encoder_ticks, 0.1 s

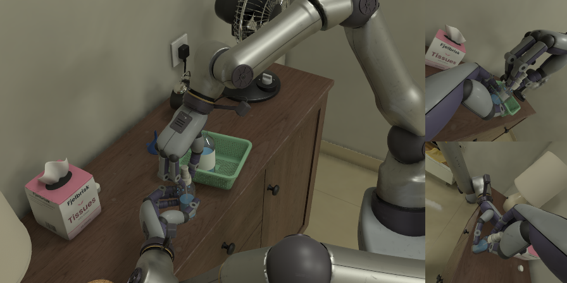R joints -24 26 94 -8 35 -21, 541 -75 206, 0 -3 -100, 70 71 -2, 15, tips 16 33 137, 24 66 138, 5 62 137, -11 28 71. L joints -2 60 88 -106 -68 118, 542 -75 148, -63 -75 -20, -76 65 -5, 31, tips 16 -26 137, 24 -73 138, 6 -74 138, -14 -73 134. Camera 473 698 933, 1 -77 -63, -100 1 -2
1778,2349,3113,1958,2443,1806,15,16,33,137,24,66,138,5,62,137,-11,28,71,2025,2726,3044,839,1277,3389,31,16,-26,137,24,-73,138,6,-74,138,-14,-73,134

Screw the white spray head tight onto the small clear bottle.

1756,2325,3214,1735,2363,2142,0,20,66,124,22,47,131,5,46,130,-11,28,70,2026,2724,3045,840,1277,3387,16,17,-57,126,22,-55,133,5,-63,134,-14,-68,132
